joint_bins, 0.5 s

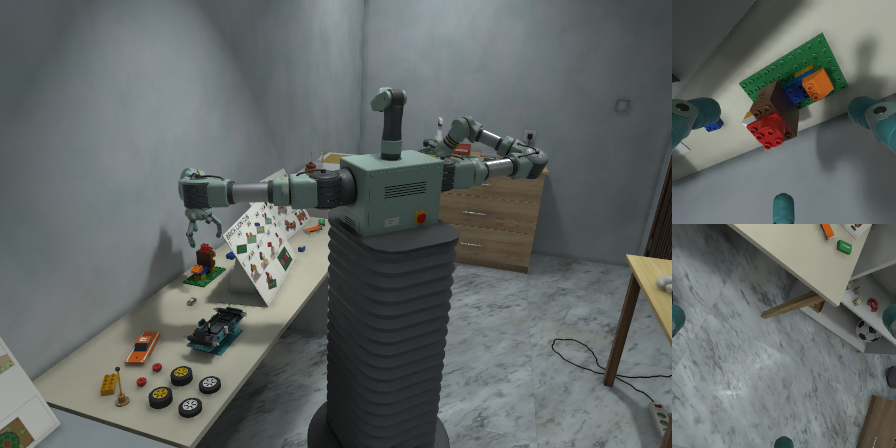R joints 90 101 -64 134 -100 86 -128, 346 -380 393, 51 30 -81, 70 -69 19, 142, tips 0 -82 147, 71 41 147, -71 41 147. L joints 87 71 -94 83 -111 83 120, 512 502 194, 20 -9 -98, -66 73 -20, 99, tips 0 58 148, 50 -29 147, -50 -29 147. Torso joints 428. Base. Camera -1188 788 901, 83 -41 -37, -44 -90 2

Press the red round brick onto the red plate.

127 127 128 127 127 128 128 255 128 128 128 128 128 128 128 128 128 106 173 134 162 164 69 123 185 128 128 128 128 128 128 128 128 128 128 128 128 128
